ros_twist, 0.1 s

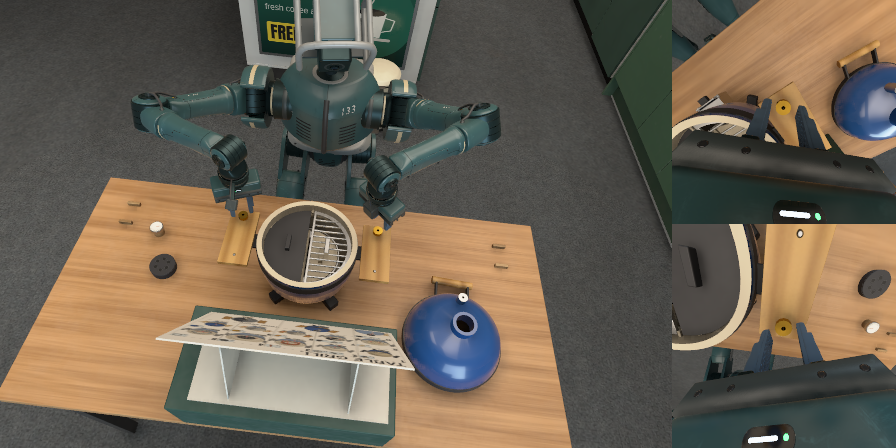R 431 -185 989, 1 0 -100, 38 -93 0, 35. L 430 173 1007, -13 13 -98, 72 69 0, 35. Base. Camera 1043 63 1879, -56 0 -83, -9 99 5

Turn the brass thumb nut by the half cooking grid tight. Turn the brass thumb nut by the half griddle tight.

right_twist: {linear: {x: 0.000, y: 0.000, z: 0.000}, angular: {x: 0.00, y: 0.00, z: 0.00}}
right_gripper: {position: 0.035}
left_twist: {linear: {x: 0.005, y: -0.002, z: -0.004}, angular: {x: -0.05, y: -0.07, z: 1.30}}
left_gripper: {position: 0.035}
cmd_vel: {linear: {x: 0.000, y: 0.000}, angular: {z: 0.00}}
